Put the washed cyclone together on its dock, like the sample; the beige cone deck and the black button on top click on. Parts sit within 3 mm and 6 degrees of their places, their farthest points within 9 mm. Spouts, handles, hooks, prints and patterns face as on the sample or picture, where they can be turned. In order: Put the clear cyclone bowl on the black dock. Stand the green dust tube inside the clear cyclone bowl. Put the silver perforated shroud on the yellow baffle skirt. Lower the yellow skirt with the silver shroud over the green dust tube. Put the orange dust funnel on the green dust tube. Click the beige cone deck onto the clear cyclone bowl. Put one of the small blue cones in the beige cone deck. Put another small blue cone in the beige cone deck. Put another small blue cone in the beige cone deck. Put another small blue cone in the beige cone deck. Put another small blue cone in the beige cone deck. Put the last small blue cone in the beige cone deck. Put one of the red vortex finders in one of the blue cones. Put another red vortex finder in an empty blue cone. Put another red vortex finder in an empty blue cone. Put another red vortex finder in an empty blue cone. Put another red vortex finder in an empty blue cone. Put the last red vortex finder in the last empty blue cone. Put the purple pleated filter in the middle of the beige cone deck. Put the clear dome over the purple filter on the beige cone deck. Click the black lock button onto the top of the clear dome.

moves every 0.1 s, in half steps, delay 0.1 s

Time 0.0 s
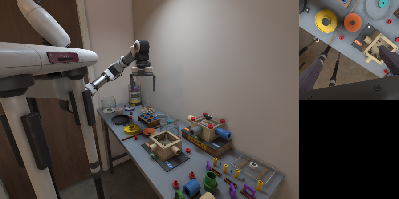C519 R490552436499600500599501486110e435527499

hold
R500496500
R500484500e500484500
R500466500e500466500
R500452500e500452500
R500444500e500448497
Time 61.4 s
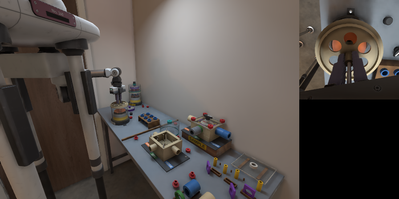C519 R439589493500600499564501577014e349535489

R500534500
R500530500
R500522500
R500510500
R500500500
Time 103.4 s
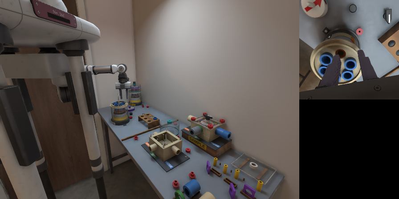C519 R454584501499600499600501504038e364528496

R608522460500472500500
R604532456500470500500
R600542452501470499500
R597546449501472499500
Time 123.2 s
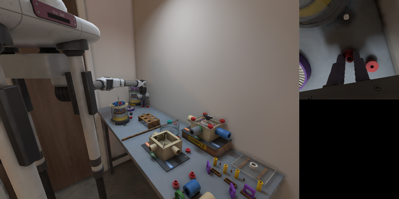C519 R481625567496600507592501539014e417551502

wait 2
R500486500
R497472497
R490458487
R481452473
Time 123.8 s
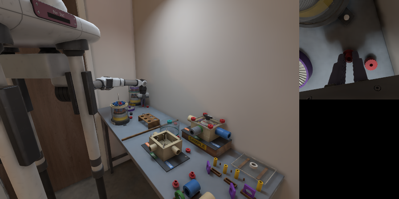C519 R480621567496600507592501539014e415548503

R472444459
R465440450
R459438441
R455438434e418466499
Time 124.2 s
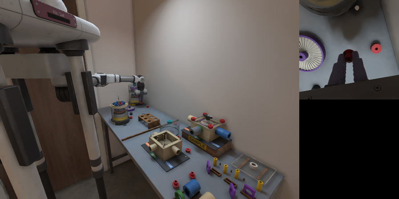C519 R474609558496600508592501539014e399540504

R451440427
R445442422
R443444418
R441446415
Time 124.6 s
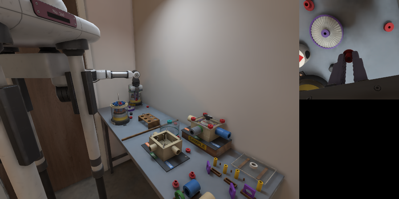C519 R464597543496600508592501539014e381533502

R439450413
R436454411
R436458408
R436462408
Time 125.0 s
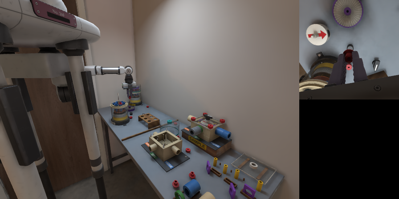C519 R451587525496600508592500539014e364526496

R438468406
R439474408
R446484417
R458494434
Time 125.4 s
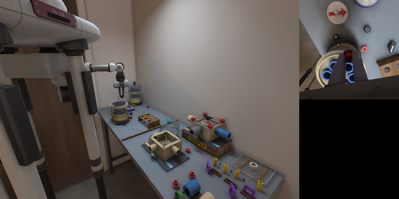C519 R439581507496600508592500539014e350522487

R475506462
R491514486
R500512500
R501506501
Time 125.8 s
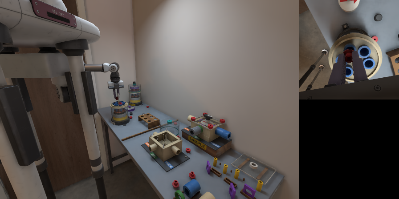C519 R434582500496600507592501539014e347522485

hold
hold
R500510500
R501518501
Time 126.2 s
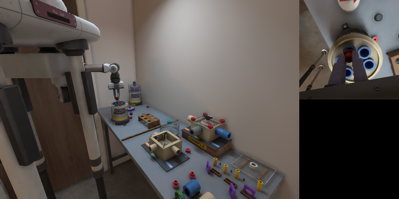C519 R434583500496600507592501539014e347523485

R500522500
R500518500
R500514500
R500510500
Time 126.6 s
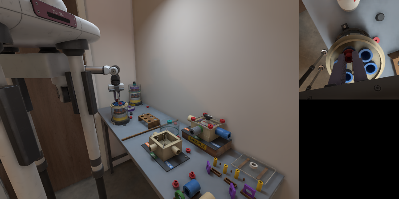C519 R434587500496600507592501539014e347525485

hold
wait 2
R501500501500500500510
R501500501500500500506
R500500500
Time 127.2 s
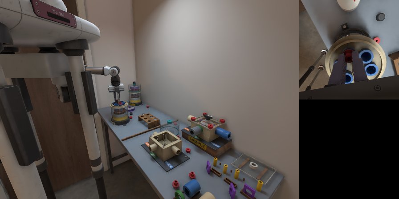C519 R435587500496600507592501539014e347525486

hold
hold
hold
R500488500
R500468500
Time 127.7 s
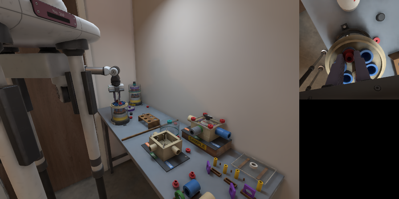C519 R435587500496600507592501539020e347525485

R501438501
R504410507
R513396496501500501506
R526398470
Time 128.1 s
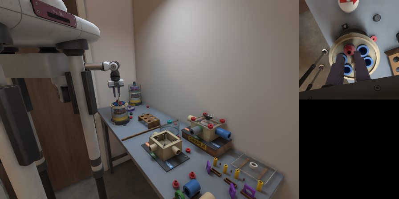C519 R435573501496600507592501539020e348517484

R540412441500500500500
R550432420497500500500
R552452406496500499500
R553466399e558480523
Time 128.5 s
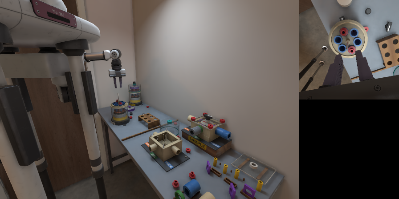C519 R443556488496600507592501539026e357506485

R555478397e568494533
R556488396496500499500e580488530
R556496396e591494532
R556502396e607506536
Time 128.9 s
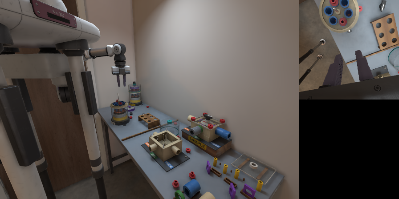C519 R455551467497600505592501539026e373504491

R556510396e617508532
R556516399499500499500e623506522
R556522399e629510513
R558528400496500499500e637524508
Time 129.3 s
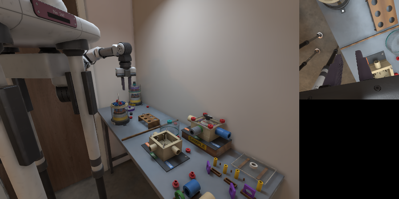C519 R466554446497600505592501539026e399505496

R558532400e633516492
R558538403e631516482
R556542404499500499500e630522472
R555548406e621518464
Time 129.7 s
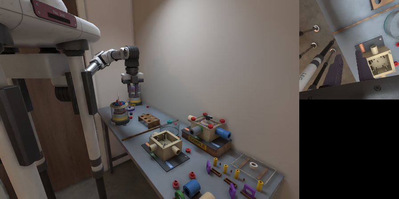C519 R478561425497600504592501539026e427509493

R554552407e612514456
R554554410499500499500e612538456
R554556410497500497500e608548449
R552560411
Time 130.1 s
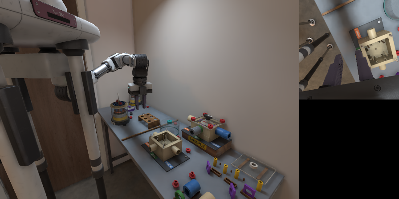C519 R489572406497600503592502539026e451515483

R552560414
R552562414
R552564414497500497500
R552564414
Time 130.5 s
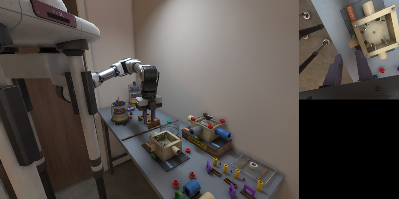C519 R499584388497600503592501539026e468521468

R552564417
R551564416
R552566417
R552566417496500499500
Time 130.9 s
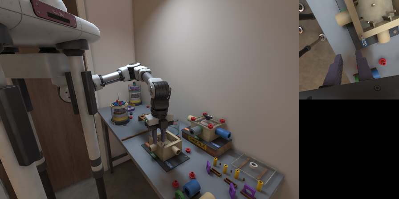C519 R509598370498600503592501539026e480528451

R551566419
R548564424
R541558437
R529548458497500497500
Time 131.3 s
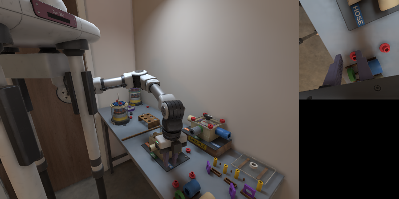C519 R519612354498600501592501539026e487537434

R518530481
R508512497
R503502500
hold
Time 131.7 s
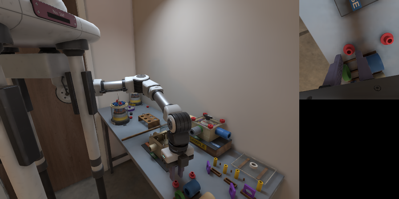C519 R522617350499600500592501539026e488540431

hold
R500516500
R500530500
R500536500500502500500
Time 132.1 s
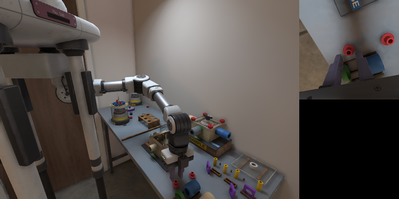C519 R522620349499600500592501539026e488542431

R500528500
R499520501
R500512500
hold
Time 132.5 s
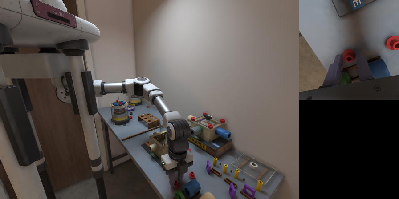C519 R522624350499600500592501538026e488544431

hold
R500500500500500500484
hold
hold
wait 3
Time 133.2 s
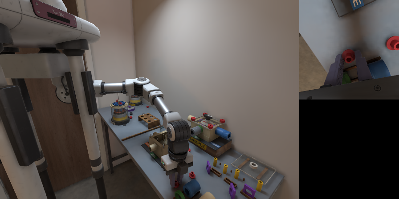C519 R522625349499600500592501538014e488544431

hold
hold
R500486500500500500496
R499472504500500500505
R490454519500506500500
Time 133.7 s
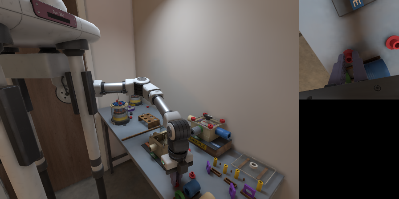C519 R522622350499600500592501538014e488542431

R479444539500512500500
R470434557500516500500
R463432570501518501500
R456432580501520501500
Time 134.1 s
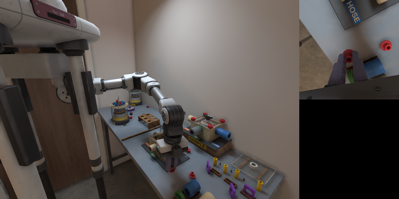C519 R516609360500600500596500529014e484534443

R452436587501520501500
R451442591500520500500
R451446594501518501500
R451452597500518503500e435480590
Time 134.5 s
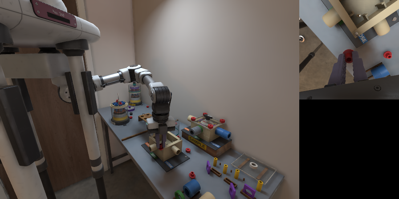C519 R506597378500600500599500515014e474526462

R449456598500518503500e428486589
R449460601501518501500
R449460601501520501500
R448464603501518501500
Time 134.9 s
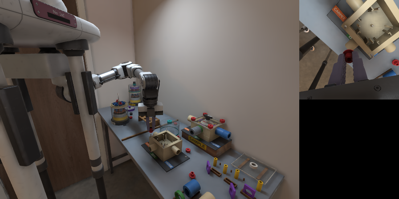C519 R496588399499600500600501502014e457523480

R448466603500518500500
R448470603500518500500
R448470603501518501500
R448472603500518503500
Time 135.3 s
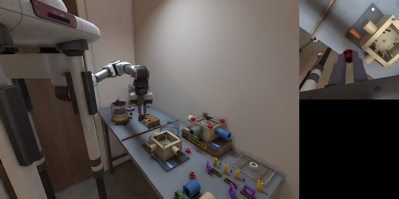C519 R485581420500600500599500489014e434523495

R448474603500518503500
R448478606500518500500
R447480604500518500500
R447482604501518501500
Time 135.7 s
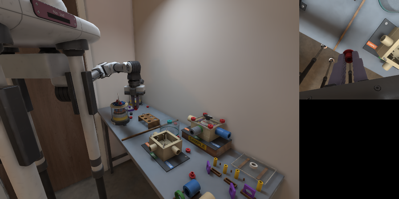C519 R475576441500600499597500476014e408527502

R447484604501518501500e378510505
R447486607501518501500e375496494
R445490606501518501500e382500486
R445494606501518501500e388492478
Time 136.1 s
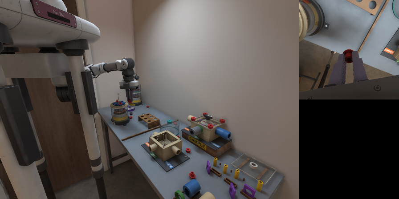C519 R463573462499600499593500464014e383528502

R448498606500520500500e396500475
R447504604500520500500e409508473
R447512601501520501500e417500470
R453522591503520500500e436496471
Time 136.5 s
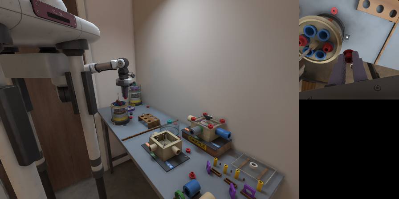C519 R452574484499600498587500451014e364529496

R463528573503520500500
R479536541500518500500
R493538516500514500500
R499526501
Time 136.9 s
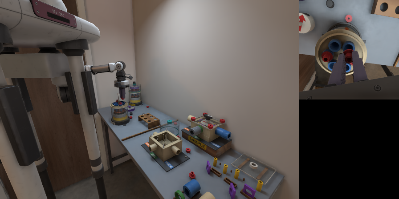C519 R447581494499600499581500441014e357533494

hold
hold
R501500499
R503502500
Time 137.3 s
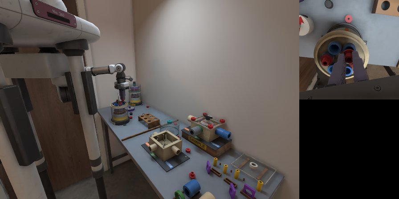C519 R447582494500600499580500440014e357533494

R503510500
R500518500
R500520500
R500518500
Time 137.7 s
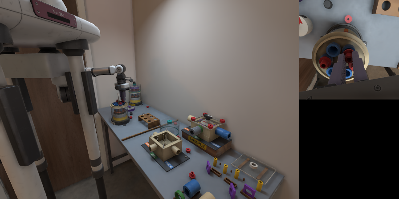C519 R447585494499600499580500440014e357535494

R500514500
R500510500
R500506500
hold
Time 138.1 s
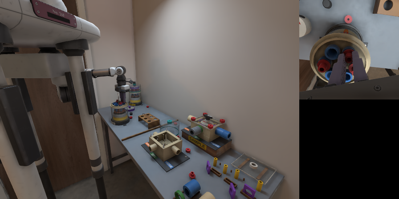C519 R447587494500600499580500440014e357536494

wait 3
R499500501500500500510
R497500500500500500506
hold
hold
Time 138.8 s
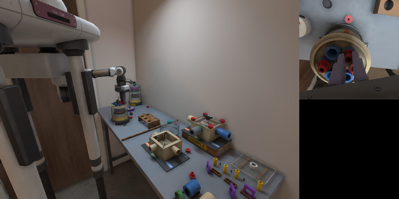C519 R447588494500600499580500440015e357536494

R501498501
R503484500
R507470496
R527462481500502500500
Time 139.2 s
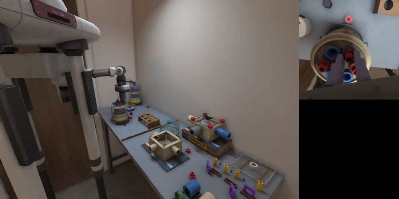C519 R447586494500600499580500440020e358534494

R552462464500504500506
R577470446500504500500
R589480436500504500500
R595492430500504500500
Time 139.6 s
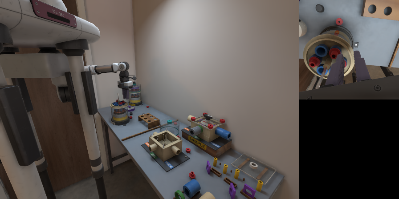C519 R459579485499600499579500438020e373529499

R595498430500504500500
R595502430500504500500
R596506432499504499500
R596508432499504499500
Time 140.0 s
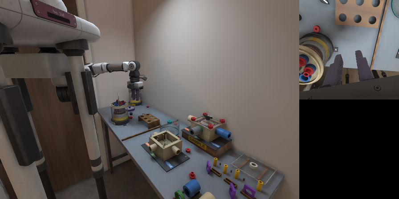C519 R479578471499600500577501436026e398525503

R595512430499504499500
R595514430501506499500
R595518430
R595522430500504500500
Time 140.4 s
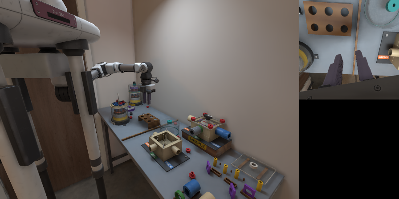C519 R498581457499600500575501434026e422525499

R594526432499504499500
R592532433499506499500
R589540436
R585550438501504499500
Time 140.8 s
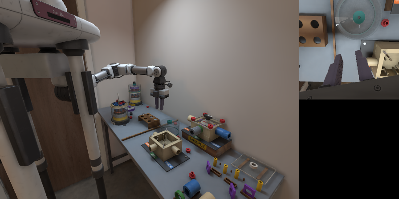C519 R517587443498600500573501431026e444528491

R582560441501504499500
R575570442500504497500
R567580448499504499500
R552584461499506499500
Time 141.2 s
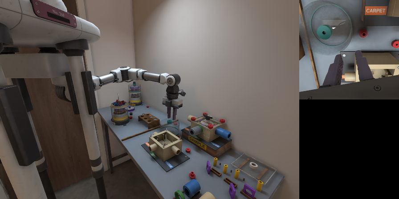C519 R534600431499600500571501429026e461535479

R535582475
R518568493501504499500
R507550501501504499500
R499526504
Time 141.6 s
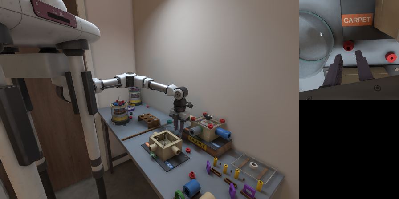C519 R540615426499600501568501427026e466543475

hold
hold
hold
R501514501
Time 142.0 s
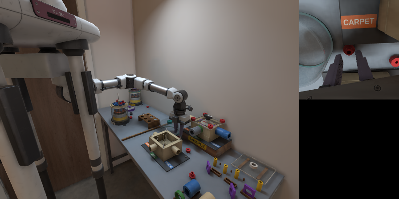C519 R540617426499600501568501427026e466544475

R501528501
R500534500
R500528500
R500520500
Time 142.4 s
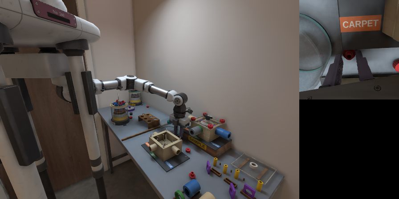C519 R540623427499600501568501427026e466546475

R500512500
hold
hold
R500500500500500500484
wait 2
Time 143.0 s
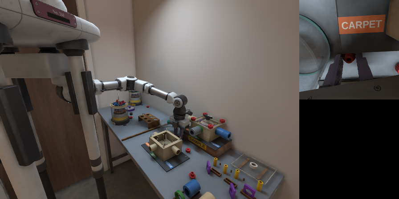C519 R540625426499600501568501427026e466547475

hold
hold
hold
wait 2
R500486500
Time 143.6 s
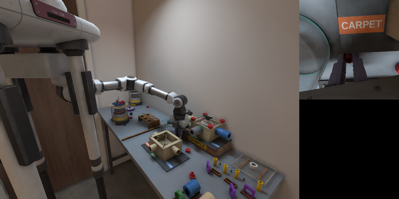C519 R540625426499600501568501427014e466547475

R500470500
R490448496
R479432490500498500500
R460420495
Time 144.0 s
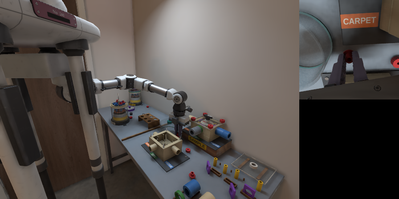C519 R538615426499600501568501427014e465542476

R446416504
R428418517499498501500e444458546
R416424524e434464551
R406436528499498501500
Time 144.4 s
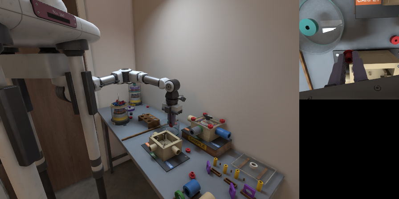C519 R524598428500600500569500428014e454533485

R402446533501496501500
R397456537
R395460540499498501500
R393466544499498501500
